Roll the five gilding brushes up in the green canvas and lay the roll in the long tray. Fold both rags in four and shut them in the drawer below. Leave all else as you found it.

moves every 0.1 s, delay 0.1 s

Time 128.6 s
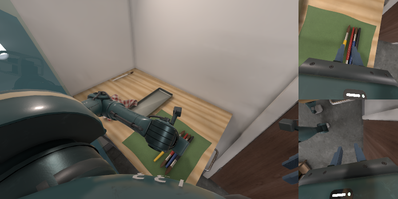C542 R602595279500600500563500578036e626556210 L528605317537584540573500432023e448577336 E538542

L489488551
L489488551500500499504
L489488551
L487489551500500500507
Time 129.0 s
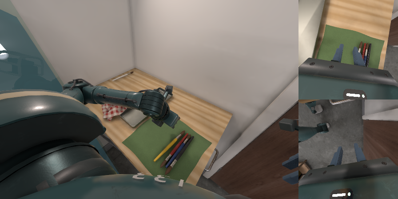C542 R602595279500600500563500578036e626556210 L523600338537584540573500432030e431565337 E538542

L481491549501498499500
L474494545502496498507
L469496544503495498500
L468496545503496498507
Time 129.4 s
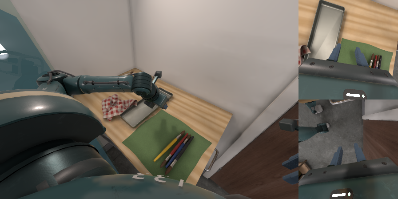C542 R602595279500600500563500578036e626556210 L513597358537582543576500435044e418556332 E538542

L469496545503496499500
L469496545503495499507
L470497544503495498500
L470497544502496498507
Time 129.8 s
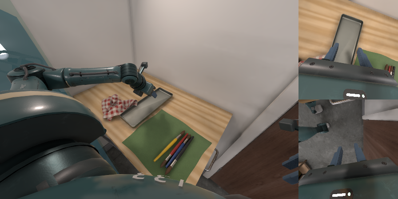C542 R602595279500600500563500578036e626556210 L500596377536579549580500440058e409548327 E538542

L469496545502496498500
L469495544503495498507
L469496544503495498500
L469496544503496499507
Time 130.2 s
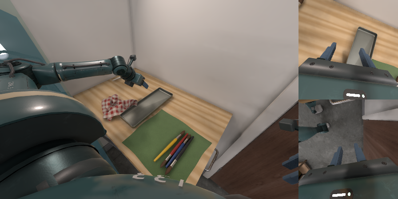C542 R602595279500600500563500578036e626556210 L487594395535577554584500445072e406544324 E538542

L469496545502496499500
L470496545502496498505
L469497544502497498500
L469499542501498500504
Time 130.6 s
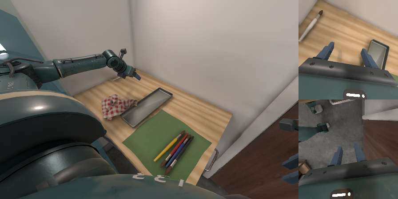C542 R602595279500600500563500578036e626556210 L474592414534574558586499449084e407545325 E538542

L468500542501499500500e511508509
L468500542501500500504e515508512
L467499543e520509515
L468500542500500501503e527512518
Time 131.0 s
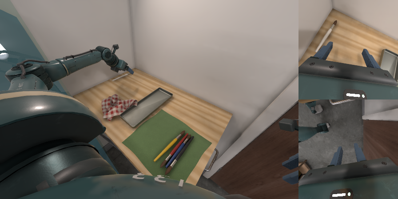C542 R602595279501600500563500578036e626556210 L460592432534574558587499450092e413549330 E538542

L474501534
L482500524
L490500513
hold
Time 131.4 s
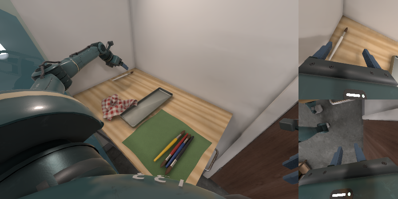C542 R602595279500600500563500578036e626555210 L452592442534574558586500450095e423552336 E538542

hold
hold
hold
R500505500e500505500 L499505500e500505500
R500513500e500513500 L500513500e500513500
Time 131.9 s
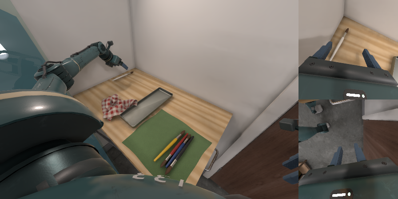C542 R602595279500600500563500578036e626556210 L452592442533574558587500450095e423552336 E538542

R500522500e500520500 L500522500e500521500
R500526500e500524500 L501526500e500524500
R500525500e500525499 L500526500e500525500
R500522500e500523500 L500522500e500523500
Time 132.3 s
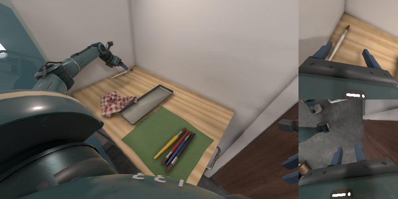C542 R602596279500600500563500578036e626557210 L452593442533574558587500450095e423553336 E538542

R500516500e500519501 L500516500e499519500
R500507500 L500507500
R500501500
hold
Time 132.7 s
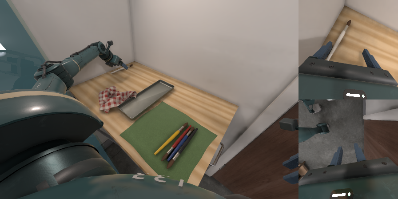C542 R602594279500600500563500578036e626555210 L452592442533574558587500450095e423551336 E538542

hold
hold
L500504505
L501509510
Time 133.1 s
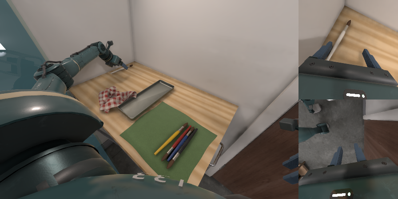C542 R602594279500600500563500578036e626555210 L452592443533574558587500450095e424552337 E538542

L503515515
L503518517
L503518512
L502515505
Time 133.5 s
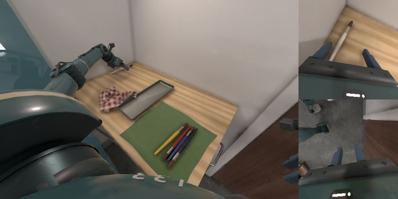C542 R602594279501600500563500578036e626555210 L453598449534574558586500450095e437553342 E538542

L500509501
hold
hold
hold
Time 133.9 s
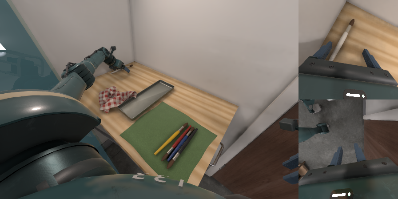C542 R602594279500600500563500578036e626555210 L453602449533574558587500450095e439554343 E538542

hold
L500501500
L500503500
L500504500
L500504500
